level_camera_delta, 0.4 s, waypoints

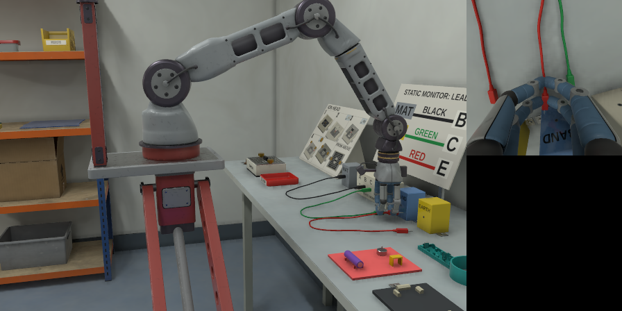R 446 436 1281, 1 100 0, 8 0 100, 0, tips 19 -3 146, 18 6 146, -18 11 146, -18 -9 145. Base. Camera 467, 0 20 98, 100 2 0

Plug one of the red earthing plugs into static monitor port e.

R479483567499472502500t500541464i500448445m500446447r500552449 B500500500
